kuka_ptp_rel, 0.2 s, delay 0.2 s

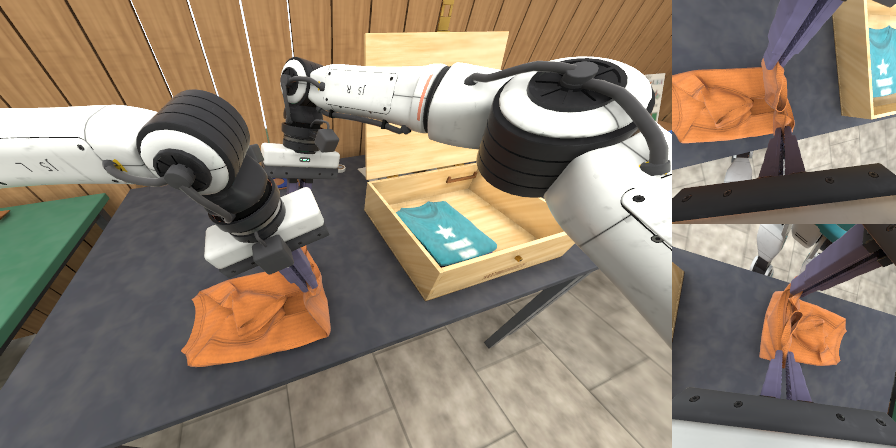R joints 107 -9 -109 44 -47 90 28, 489 82 966, -23 14 -96, -34 92 22, 8. L joints 105 35 -89 125 -84 79 -70, 366 48 966, 16 -22 -96, 30 -92 26, 4. Torso joints 310. Base. Head 0 42. Camera 154 0 1286, 74 0 -67, 0 -100 0

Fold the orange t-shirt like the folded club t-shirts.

R: PTP_REL {A1 0.84, A2 1.24, A3 -1.37, A4 1.72, A5 1.35, A6 -1.02, A7 0.43}
R: GRIP(8.0)
L: PTP_REL {A1 -0.10, A2 -1.06, A3 0.02, A4 -0.78, A5 0.05, A6 0.02, A7 -0.41}
L: GRIP(2.0)
SET_base({forward 0.0, left 0.0, turn_left 1.03})
